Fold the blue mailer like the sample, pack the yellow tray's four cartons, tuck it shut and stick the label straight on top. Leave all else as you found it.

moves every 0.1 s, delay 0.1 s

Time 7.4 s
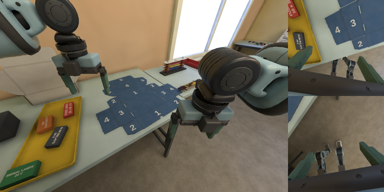C538 R535571294500600500600500498110e610529279 L452551324501600500600499498110e391510278 E501538

hold
E510505
E534518
E561533
E577542
E572539
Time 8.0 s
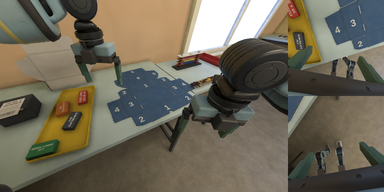C543 R544569288500600500598500483110e616527261 L467549332501600500598499482110e400508295 E510543

E548525
hold
hold
hold
hold
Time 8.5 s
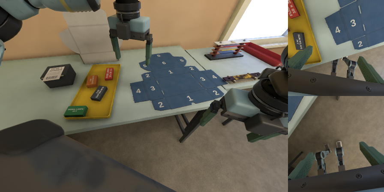C550 R555567279500600500593500462110e620525237 L489547337500600500592499462110e416506316 E522549

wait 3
B501498503
B503493507
B506489512
B508485517
B510481522
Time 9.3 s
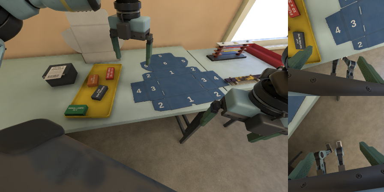C549 R555567279501600500593500462110e619525237 L489547337501600500592499462110e416506317 E522549

B512477526
B514474530
B515471533
B517469536
B518467539
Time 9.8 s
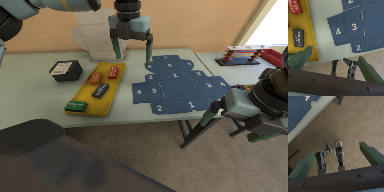C550 R555567279501600500593500462110e620525238 L489547337501600500592499462110e416506316 E522549

B519465541
B520464542
B520463542
B520463542
B520463542
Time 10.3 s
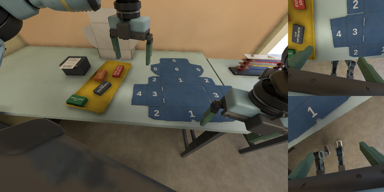C550 R555567279500600500593500462110e620525238 L489547337501600500592499462110e416506316 E522549

B520464542
B519466540
B517468537
B516470535
B515472532
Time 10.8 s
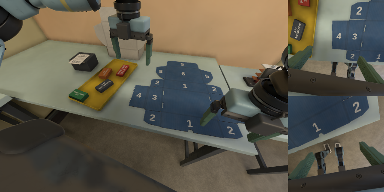C550 R555567279500600500593500462110e618525236 L489547337501600500592499462110e415506317 E522549

B513475529
B511478525
B509482520
B507487515
B505491511
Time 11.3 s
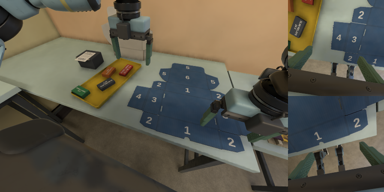C550 R555567279500600500593500462110e619525238 L489547337500600500592500462110e415506316 E522549

B503495506
hold
hold
hold
hold
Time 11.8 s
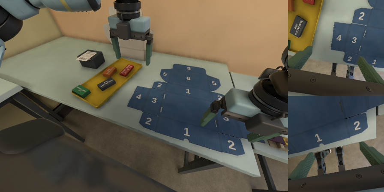C550 R555567279500600500593500462110e620525238 L489547337501600500592499462110e416506316 E522549

hold
R522498507500499501460 L500512500500499499460
R543496514500498501460 L499525500500499499460
R553495516501499502460 L500531500499498499460
R552495516501499502460 L500529500499498499463
R552496516500498501500 L499529500500498499500
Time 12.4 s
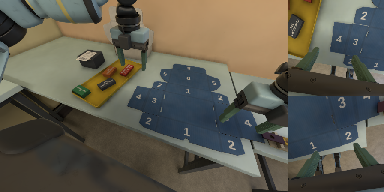C550 R573565284498600501593503464068e626528227 L489558337502600499593498464065e413512318 E522549

R551497516500498501500e507502485 L499529500500498498500e494511502
R550503516501498501500e506503487 L499530500e495511502
R548512515501498501500e505507490 L499530500499499499500e495512502
R544525513e504512492 L499529500499498499500
R538535512501499501500e503514495 L499529500500498498500
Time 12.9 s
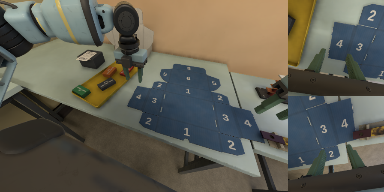C550 R597567292495600501594505467050e628530221 L489572337504600499594496466050e411517319 E522549

R532541510 L500529500500498498500
R528542508501499500500 L499527500
R517527505 L500517500
L500505500
R500500500
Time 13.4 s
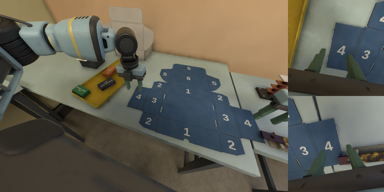C550 R613585297493600502595507469050e629538219 L488586337506600498595494469050e410524320 E522549

hold
R499503500 L500503500
R497515502 L500516500
R496528504 L500528500
R497527503 L500526501
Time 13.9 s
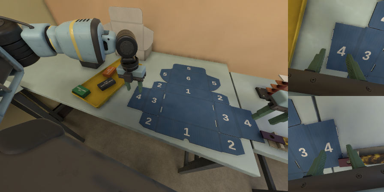C550 R613588297494600503595507469050e629539220 L488589337506600498595493469050e410525320 E522549

R498517501 L501517500
R499507500 L500507499
hold
hold
R495503501 L504501499e504497501
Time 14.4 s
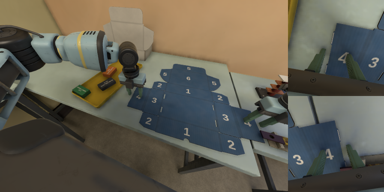C549 R612595298494600503595506469050e629542221 L488596337506600498595494469050e411529321 E522549

R491501503 L509501497e508495502
R488501504 L512500496e509498502
R487501504 L509500497
R485501505 L499500501
R479501507500499502500e496499510 L492500503
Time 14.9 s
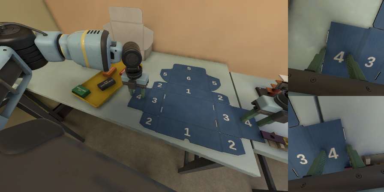C550 R610595299495600502595505468051e628542222 L491596336505600498595494469051e414528322 E522549

R476501508e496496510 L488500504499500498500
R477499507501499503500e496499510 L489499503499500497500
R482492505502499508500 L496491500498500493500
R487482504504499513500 L504482498496500487500
R488475504506500516500 L510475496495500484500
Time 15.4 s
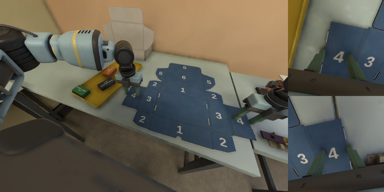C550 R602593301490599503594510469051e628542224 L484594338510599497595489470051e404529319 E522549

R485473505506500518500 L514473495495501483500
R481475506505499517500 L518474494495501483500
R477477508504499515500 L522477493495500485500
R473481509504499512500 L526481492496500488500
R476488508503500509500e499502502 L523487492497501492500e505497502
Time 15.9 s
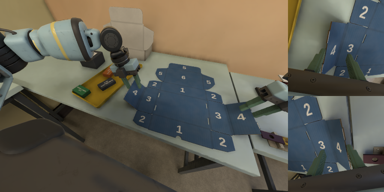C549 R597580303468594510590533471050e629541223 L489581337532594490590466471050e399529317 E522549

R500499501499500499500e500495500 L500499500500501501500e500495500
R522508491496499490525 L476508505503500510525e494493496
R515507481496500487500 L476507494504500513500e497491497
R494503474496500488500 L489502476504500513500e504490500
R475499471497500489500 L504500461504500511500e511488503
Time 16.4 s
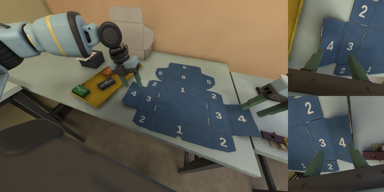C550 R598578300475596508592526470066e629538221 L487579335525596491592473470067e399525316 E522549

R463500470497500491500 L513500454503500509500
R459503470497500493500 L516503452502500507500
R461508472498500495500 L516509455502500506500
R469524478499500497500 L512524465e525501507
R479537485 L508537477e516512507
